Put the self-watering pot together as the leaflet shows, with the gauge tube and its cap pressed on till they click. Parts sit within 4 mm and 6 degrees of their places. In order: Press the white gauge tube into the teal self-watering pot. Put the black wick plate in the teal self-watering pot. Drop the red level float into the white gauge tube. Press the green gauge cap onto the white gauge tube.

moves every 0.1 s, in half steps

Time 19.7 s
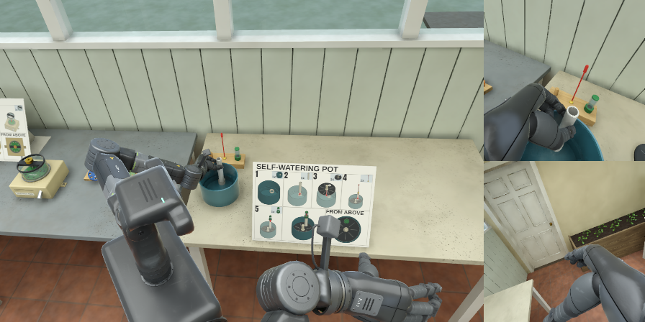C544 R558644329553556564580493440096t515488623i521606624m504606625r487607622l472604602e493645243 L461764522565564541553501415006t517468624i516439625m506455563r490457556l478458551e376698471

hold
hold
hold
L501510498t500482494i503518493
L501506498t500501500i500501500
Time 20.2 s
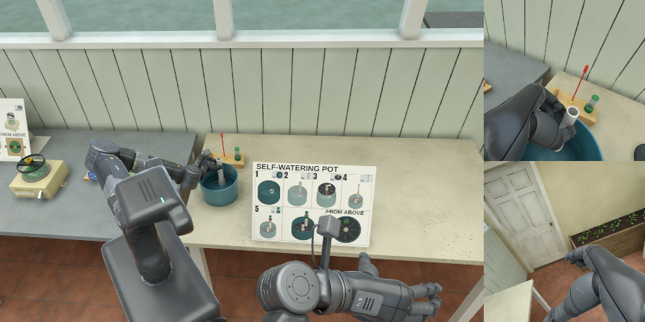C544 R558644329553556564580493440096t515488623i521606624m504606625r487607622l472604602e493645243 L461764522565564541552501415006t517468624i517439625m506455563r490457556l478458551e376698471

L500508500i500499500
Lt499502500i499499500
L502508501t499501500i499499500
L501498498t500502500i500498500
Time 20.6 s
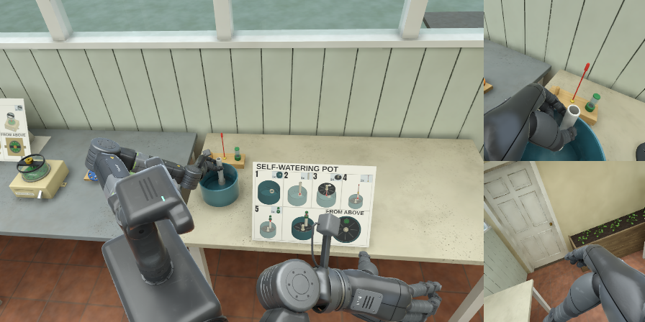C544 R558644330553556563580493440096t515488623i521606624m504606625r487607622l472604602e493645243 L461765523565565540552500415011t518471624i516436626m506455563r490457556l478458551e377698471

L497474494t499508500i500491500m500500502r500501504l501502502
L489444490t498511500i499489500m500501507l500501503
L485420490t498508500i499492500m500502508r500502507l501502506
L487412491500502500500m500501507l500501504
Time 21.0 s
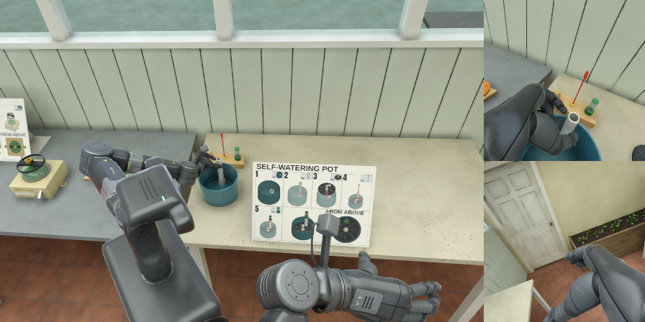C544 R557644330553556564580493440096t515488623i521606624m504606625r487607622l472604602e493645243 L459757521565565540553500415024t516481624i515426626m506457569r490459560l478459554e370698466

L505412496500510504500t499500500m500500505r500500504
L522422501500522509500r500500502l500500502
L542456506500532513500r500500502
L551494511499536515500
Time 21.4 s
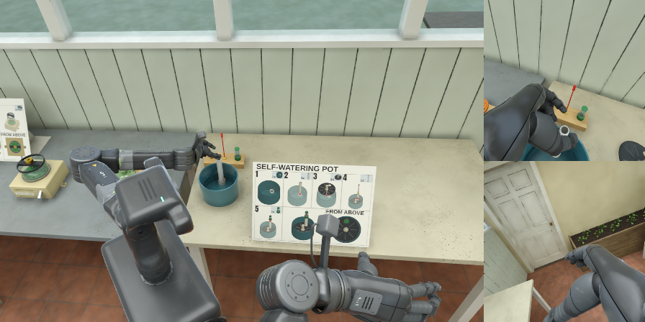C544 R557644330553556564580493440096t515488623i521606624m504606625r487607622l472604602e493645243 L461742520566568532542502409025t515481624i515426626m506457574r490459564l478460558e366698463

L559518513499538515500r500500502l501500501
L561522514499538515500
L565524514498538517500
L568524513498538517500l500501501
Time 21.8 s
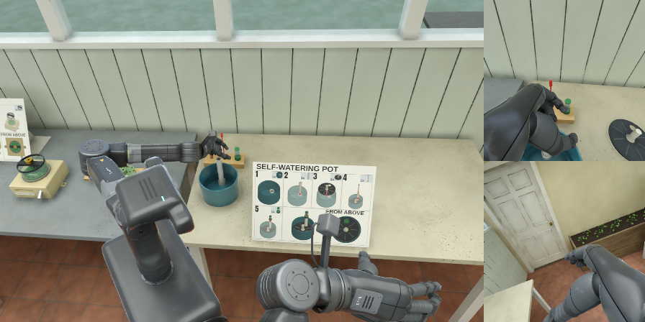C544 R558644330553556563580493440096t515488623i521606624m504606625r487607622l472604602e493645243 L473747522564576514517504402025t515481624i515426626m506457574r490459566l479460559e373697468

L572526513499538515500
L576528515499536515500
L584530517499538515500
L591534516501538516500
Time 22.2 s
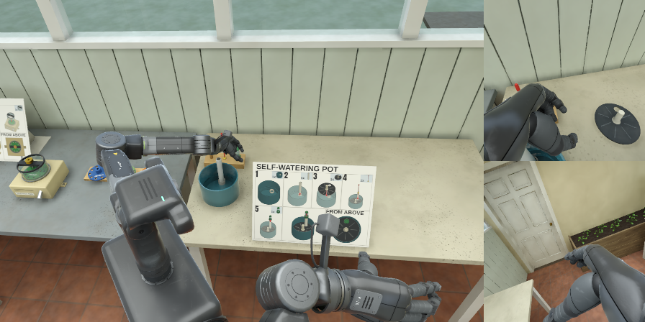C544 R557644330553556563580493440096t515488623i521606624m504606625r487607622l472604602e493645243 L487753525557582497491503400025t515481624i515426626m506457574r490459566l478461560e385695476

L599536518501536516500
L606540518501536516500e614492538
L610542520501532514500e626494531
L611542520502528513500
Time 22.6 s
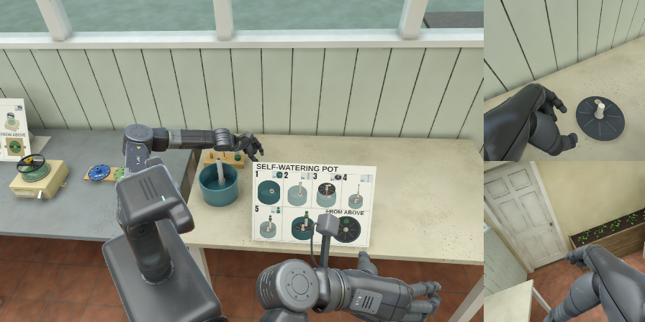C544 R558644330553556563580493440096t515488623i521606624m504606625r487607622l472604602e493645243 L506761528546587485467501406025t515481624i515426626m506457574r490459566l478461560e407694483

L608542519502524510500
L600540517502520508500
L579532513502514505500
L556524509502508505500
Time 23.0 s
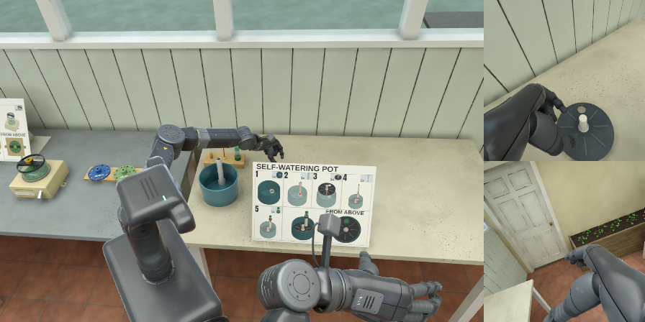C544 R558644330553557563580493440096t515488623i521606624m504606625r487607622l472604602e493645243 L525769530539590479454500411024t515481624i515426626m506457574r490459566l478461560e430699483

L527512505
L511504501
hold
hold
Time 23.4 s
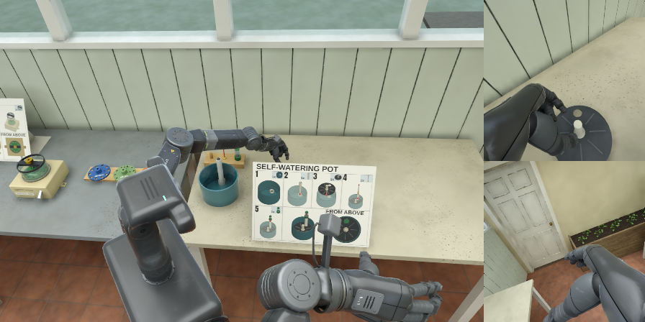C544 R558644330553557563580493440096t515488623i521606624m504606625r487607622l472604602e493645243 L529770531537590479453499412025t515481624i515426626m506457574r490459566l478461560e435701483

hold
L500498500
hold
L497498501
hold
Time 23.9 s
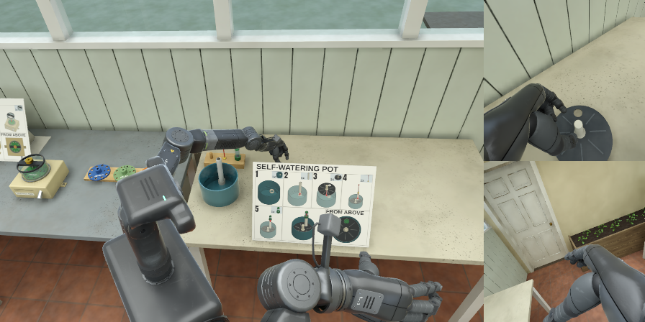C544 R558644330553557563580493440096t515488623i521606624m504606625r487607622l472604602e493645243 L528770531537590479453499412025t515481624i515426626m506457574r490459566l478461560e435701483

L497498501
hold
hold
L506510497t500495500i500506500
L513524493501500498500
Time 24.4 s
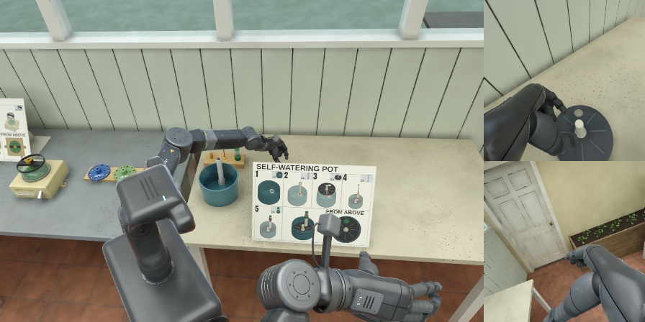C544 R558644330553557564580493440096t515488623i521606624m504606625r487607622l472604602e493645243 L528771531537590479453499412023t515480624i515427626m506457574r490459566l478461560e435701483

L517534489t500495500i500506500
L516536491t500496500i500506500
L516534491501500498500t500496500i500506500
L513528493t500496500i500507500
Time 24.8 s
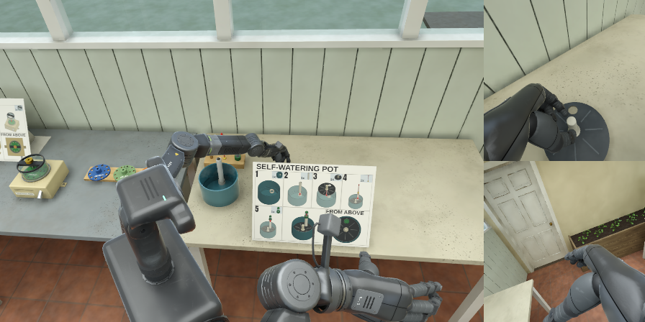C544 R558644330553557563580493440096t515488623i521606624m504606625r487607622l472604602e493645243 L531778530538590480453500412013t515474624i515435626m506457574r490459566l478461560e438705482

L510516494t499495500i500507500
Lt500495500i501507500
Lt500495500i501507500
Lt501498499i501504498
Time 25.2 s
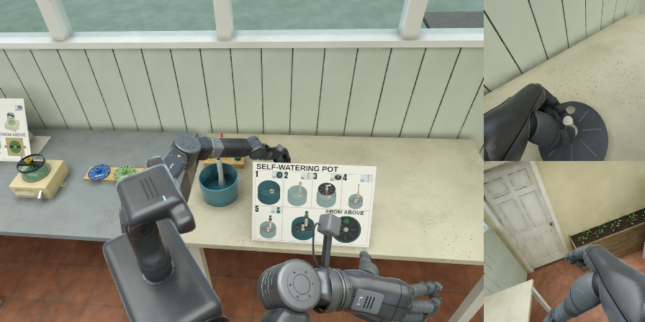C544 R558644330553557564580493440096t515488623i521606624m504606625r487607622l472604602e493645243 L533780529539590480453501412007t515470625i516440627m506457574r490459566l478461560e440706481

Lt501494498i501508497m500500498r500500498l500499498
Lt501493498m500500497r500500497l501500497
Lt500491498i501508498m500500497l501499497
Lm500500497r500500497l501499497
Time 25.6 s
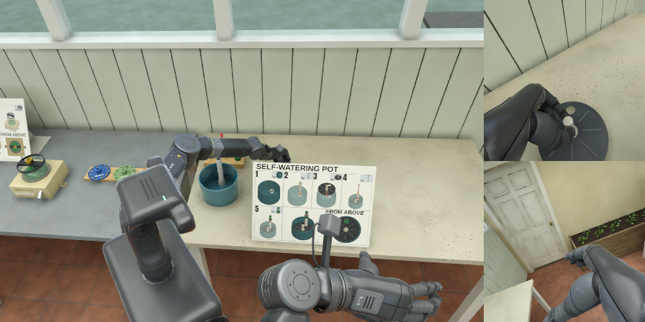C544 R558644330553557563580493440096t515488623i521606624m504606625r487607622l472604602e493645243 L533780529539590480453501412006t515470624i516442626m506457571r490459564l479461557e440706481

Lt500492498m500500497r500500497
Le500496500
L501500498m500500497r500500497l500500498
hold
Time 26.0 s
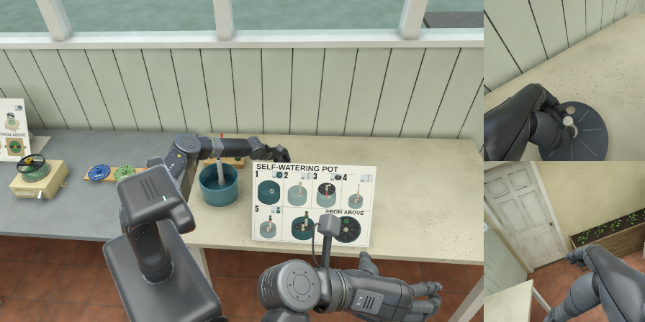C544 R558644330553557564580493440096t515488623i521606624m504606625r487607622l472604602e493645243 L533780529539590480453501412006t515470624i516442626m507456568r490459561l479460555e440706481

hold
Lt501493498m500499498r500499498l500499499
hold
L500488500
L500466500
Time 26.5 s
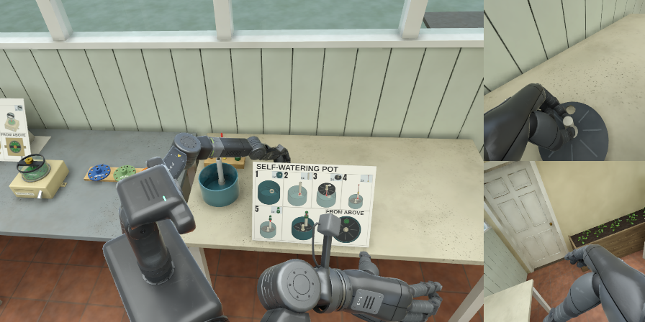C544 R558644330553557563580493440096t515488623i521606624m504606625r487607622l472604602e493645243 L533779529539590480453500412007t515470624i516442626m507455566r490459558l478459553e440706481

L496434500e479458509
L488408496498498499500e467440512
L471396491498492499500e443436513
L448402484500486500500e417440511
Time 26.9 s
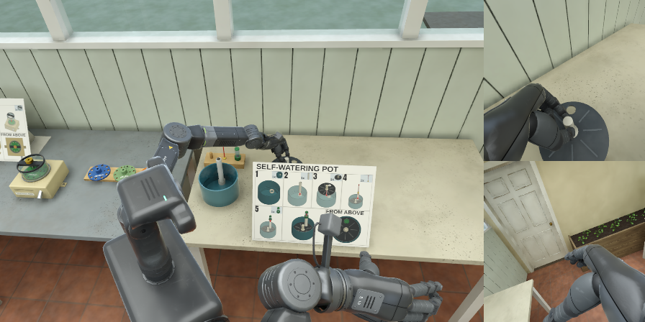C544 R558644330553557563580493440096t515488623i521606624m504606625r487607622l472604602e493645243 L529762528540590481456500410007t515470624i516442626m507455566r490459558l478459553e434696483

L424418478500480500500e404452506
L408432474500474500500
L400444472499472502500
L398448471499470502500
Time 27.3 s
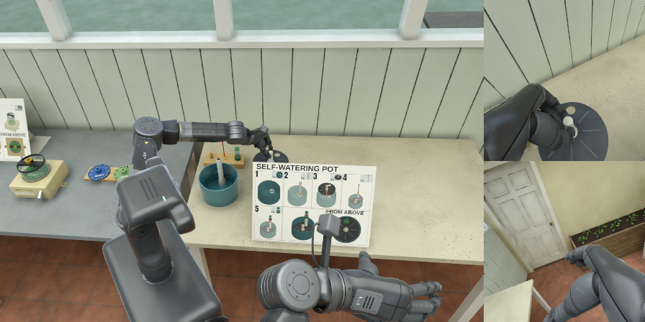C544 R558644330553556564580493440096t515488623i521606624m504606625r487607622l472604602e493645243 L511750524542590488472501404007t515470624i516442626m507455566r490459558l478459553e413689484

L399450469498472499500
L399450469498472499500
L398448471499472502500
L400448472499470502500
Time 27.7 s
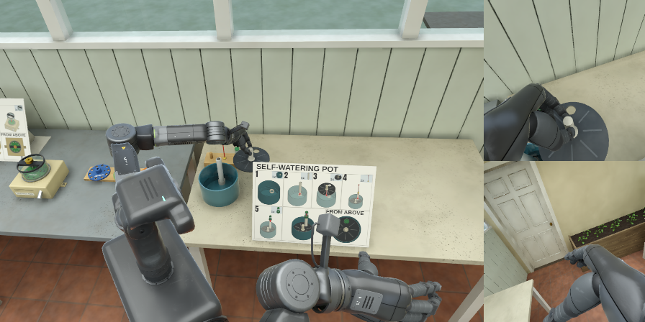C544 R558644330553556564580493440096t515488623i521606624m504606625r487607622l472604602e493645243 L492740518544590497491501400007t515470624i516442626m507455566r490459558l478459553e393691479

L400450472499470502500
L400450472499470502500
L398456471499472502500
L400466472499472502500e434536454
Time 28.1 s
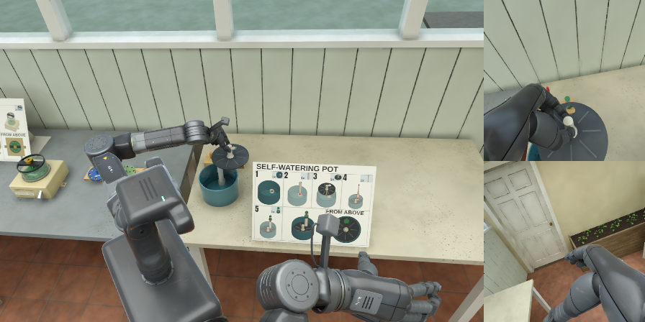C544 R557644330553556564580493440096t515488623i521606624m504606625r487607622l472604602e493645243 L472731513545589506511501401007t515470624i516442626m507455566r490459558l478459553e378696471

L414496475499476502500e446536458
L440532482499482502500e461530466
L467558489496490503500
L488556498
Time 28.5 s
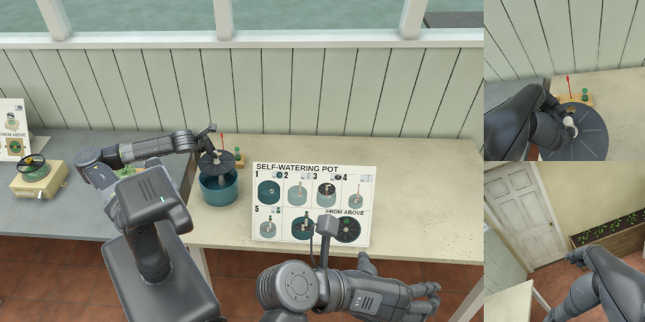C544 R557644330553556564580493440096t515488623i521606624m504606625r487607622l472604602e493645243 L460737510543590510522500402007t515470624i516442626m507455566r490459558l478459553e369702465

L498540499
hold
L501504498
hold
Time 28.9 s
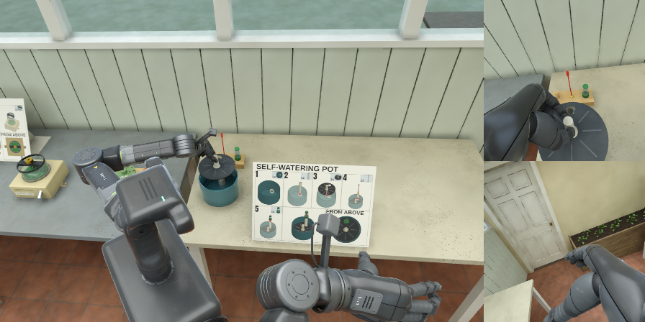C544 R558644330553556563580493440096t515488623i521606624m504606625r487607622l472604602e493645243 L460741510543590510522500402007t515470624i516442626m507455566r490459558l478459553e368702464

hold
hold
hold
L506500501
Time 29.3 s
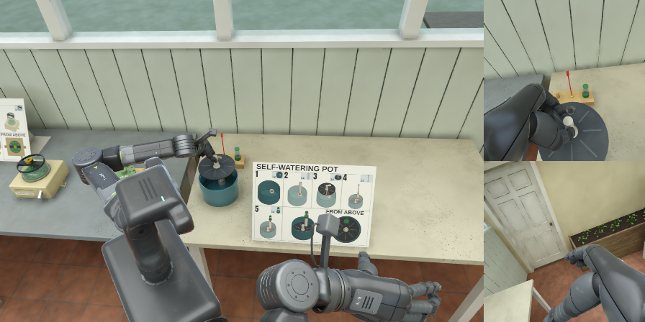C544 R558644330553556564580493440096t515488623i521606624m504606625r487607622l472604602e493645243 L460741510543590509522500402007t515470624i516442626m507455566r490459558l478459553e368702464

hold
hold
hold
L501500503504498502500
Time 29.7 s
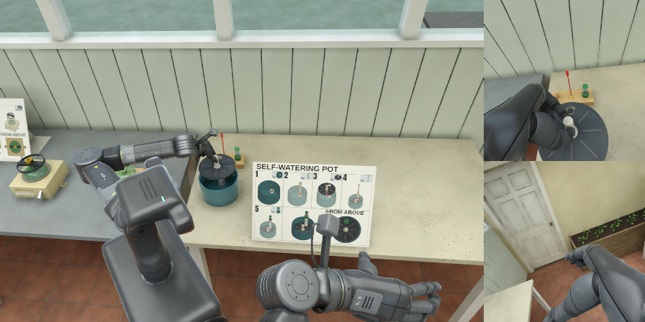C544 R558644330553556563580493440096t515488623i521606624m504606625r487607622l472604602e493645243 L460741510543590510522500402007t515470624i516442626m507455566r490459558l478459553e368702464

L500502504505496503500
L500502504
hold
hold
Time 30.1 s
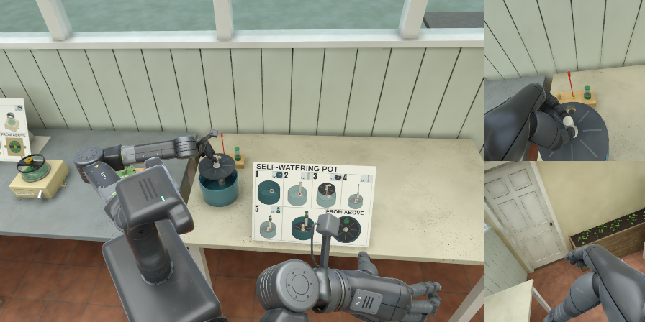C544 R558644330553556564580493440096t515488623i521606624m504606625r487607622l472604602e493645243 L460742511542590512524502403007t515470624i516442626m507455566r490459558l478459553e369701465

hold
L503504499
L503508499t502492499r500499500
L503510499
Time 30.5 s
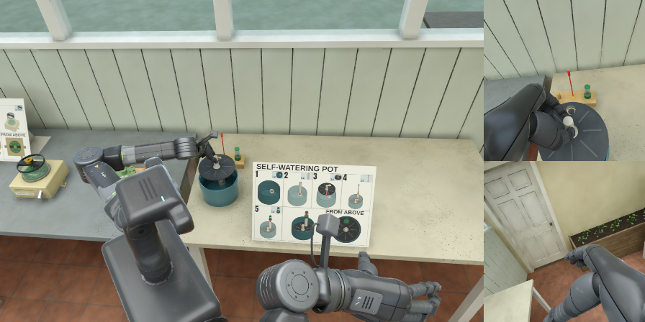C544 R558644330553556564580493440096t515488623i521606624m504606625r487607622l472604602e493645243 L460743511542590512524502403007t515470625i516442626m507455566r490458558l478459553e369701465

L503508499
L503508499
L503508499
hold
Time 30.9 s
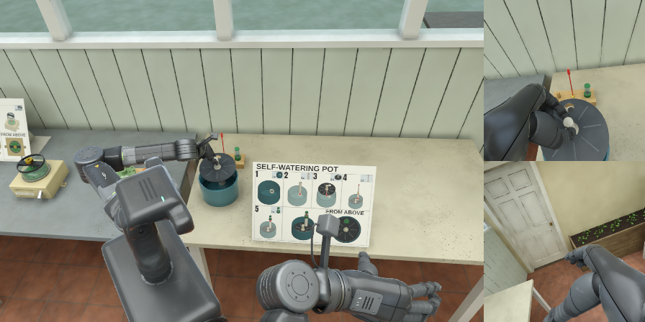C544 R558644330553556564580493440096t515488623i521606624m504606625r487607622l472604602e493645243 L460744511542590512524502403007t516471625i516443626m507455565r490458558l478459553e368701465

hold
hold
L504490502
L502482501
L502482501
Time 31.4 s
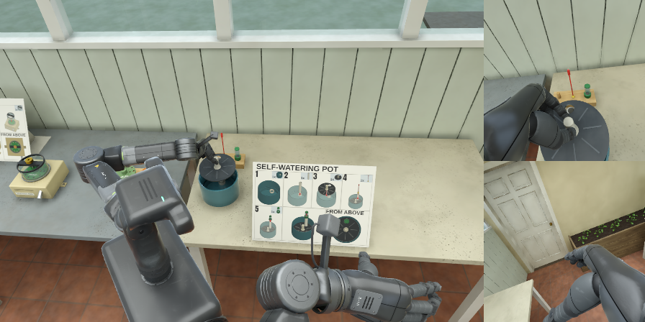C544 R558644330553556564580493440096t515488623i521606624m504606625r487607622l472604602e493645243 L460743511542590512524502403007t516471625i516443626m507455565r490458558l478459553e369701465

hold
hold
hold
hold
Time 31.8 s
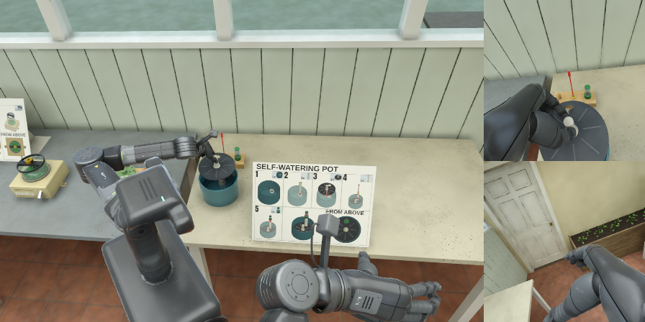C544 R557644330553556563580493440096t515488623i521606624m504606625r487607622l472604602e493645243 L460742511542590512524502403007t516471625i516443626m507455565r490458558l478459553e368701464

L504498502496506500500
L503498504493512501500
L503498504491514500500
L501498503494514499500
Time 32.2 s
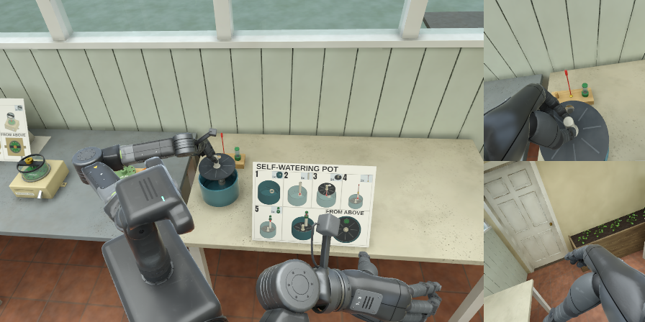C544 R558644330553556564580493440096t515488623i521606624m504606625r487607622l472604602e493645243 L460742511542591506518499402007t516471625i516443626m507455565r490458558l478459553e368702464

hold
L502498501498504499500
Lt500491497i501506498
hold
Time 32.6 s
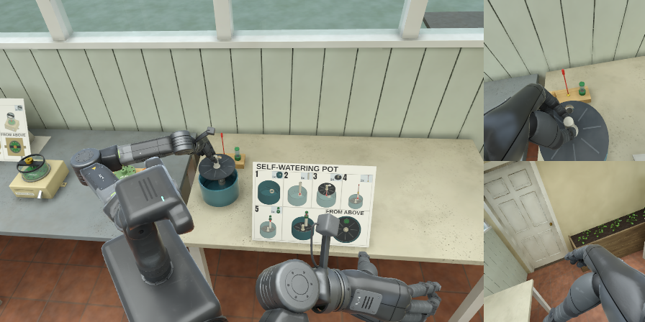C544 R557644330553556564580493440096t515488623i521606624m504606625r487607622l472604602e493645243 L460742511543590503514496401007t516471625i516442626m507455565r490458558l478459553e367702463

hold
L503500499501498503500
L503502499502498505500
L504506497
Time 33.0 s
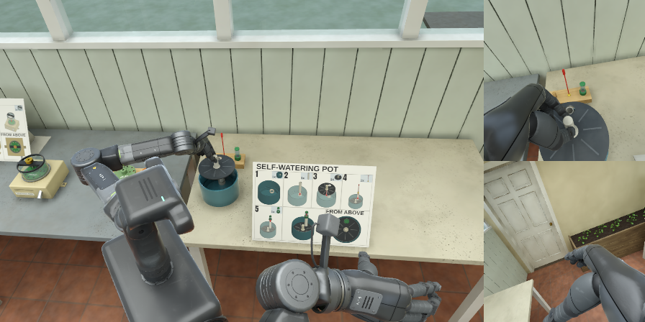C544 R557644330553556564580493440096t515488623i521606624m504606625r487607622l472604602e493645243 L460742511542591504515497401007t516470624i516441626m507455565r490458558l478459553e367702463

L503508499
L503508499
L502508501
hold
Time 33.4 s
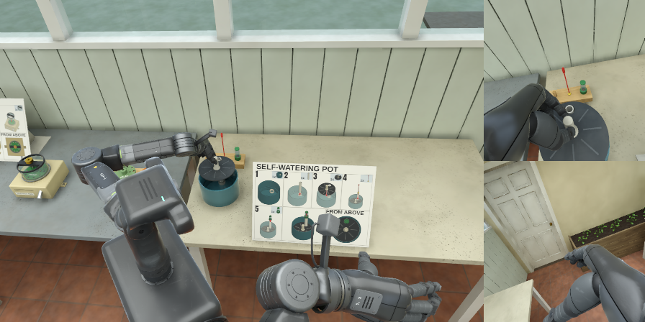C544 R558644330553556563580493440096t515488623i521606624m504606625r487607622l472604602e493645243 L460744511541591504515497401007t516470624i516441626m507455565r490458558l478459553e367701464

hold
hold
L504514497503498499500
L504530497504496500500
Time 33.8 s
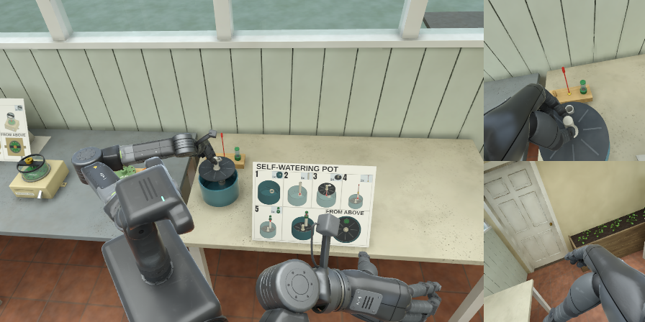C544 R558644330553556564580493440096t515488623i521606624m504606625r487607622l472604602e493645243 L460745511541591504515498401007t516470624i516441626m507455565r490458558l478459553e367701464

L505542496504496500500e504504502
L504544497505496498500
L504544497505496498500
L501546498
